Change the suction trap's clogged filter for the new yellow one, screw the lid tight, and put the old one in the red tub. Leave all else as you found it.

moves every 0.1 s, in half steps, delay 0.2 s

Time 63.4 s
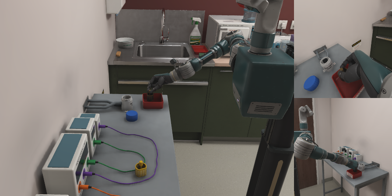C527 R505650564440564453438500579001t515534624i517556625m507545563r490543556l478542551e618585595

R502522496t502512496
R502512496i502490496
Rt502511497
Rt501511497i502490497
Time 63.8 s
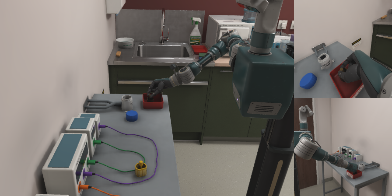C527 R505655564440564453438500579002t516534624i516557625m507545563r490543556l478542551e615585596

hold
hold
Rt500505498i500495498
Rt500500499i500500499
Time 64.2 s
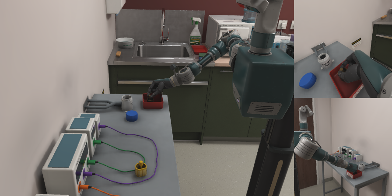C527 R505655564440564453438500579002t516534624i517557625m507545563r490543556l478542551e615585596

Rt500499500i500501500
R500496498t500499500i500502500e498494502
R500480498500496500500t500498500i500502500
R500460498500490500500t500497500i499503500
R499434492500482500500t500494500i499507500m500499504r500499504l501498502
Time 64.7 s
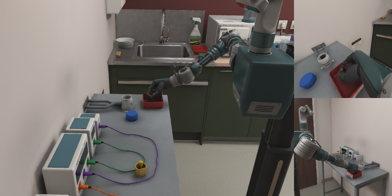C527 R505654564440564452438500578005t515532624i516559625m507545563r490543556l478542551e615584596

R497420482500474500500i499507500l500499503
R491426449500466502500m500499508r500498507l501498505
R485446419500462502500i500503500m500500505r500500504l500500504
R481472395500462502500m499501504r500501503l500500502
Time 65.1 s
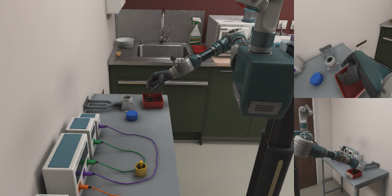C527 R504639557451564441423500564014t515526624i515567625m507544569r490541562l478540555e621582595

R479488386500464500500m499500502r500500502l500500502
R480498380500464500500m500500502
R480500380500466500500m500500502
R480502380498466500500m500500502r500499501l501500501
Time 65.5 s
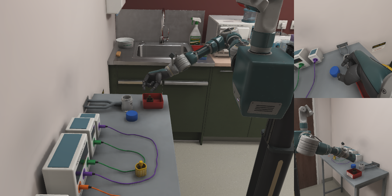C527 R500637534467564430410500543015t515526624i516568625m506544572r490541564l478540558e609583596

R480500380498466500500
R479500382500466502500r500499501e404514492
R481498383500466502500m500500501r500500501l500499501
R482498381500466500500r500500501
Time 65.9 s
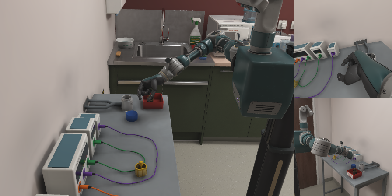C527 R497637513482563425403500523015t515526624i516568625m506544574r490540565l479540559e590587596

R482500381500466500500
R480500380500466500500
R480500380498466500500e385484449
R480502380498466500500e380466434
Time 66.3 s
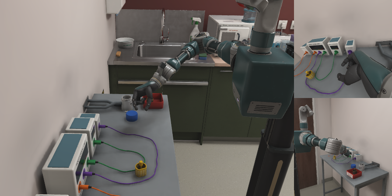C527 R493637490501563422400500499015t515526624i516568625m506544574r490540566l478539559e568588590

R482506379498466502500
R482514379500464502500
R481524383500466500500e371382356
R479526396500470500500e390390341
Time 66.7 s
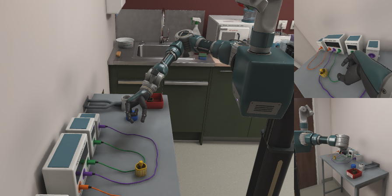C527 R490639465521561424403500474015t515526624i516568625m506544574r490540566l478539559e543579573

R488530409500472500500e421434357
R492526431500478500500e449478395
R497520452500486500500e470502436
R500512476500492500500e486506469
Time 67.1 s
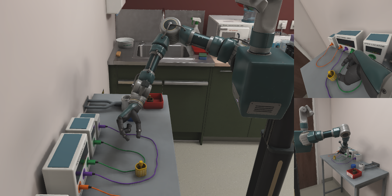C527 R486644447535561429410500456015t515526624i516568625m506544574r490540566l478539559e525563546

hold
hold
R502500496
hold
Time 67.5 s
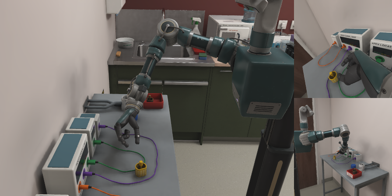C527 R486646445537561430412500453015t515526624i516568625m506544574r490540566l478539559e524564542

R507506490
R513514479
R522526465
R529534452
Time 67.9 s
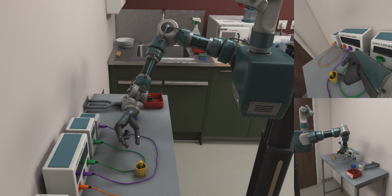C527 R487647443537561430412500453015t515526624i516568625m506544574r490540566l478539559e523566542

R531536452
R527530460
R520522469
R516518473
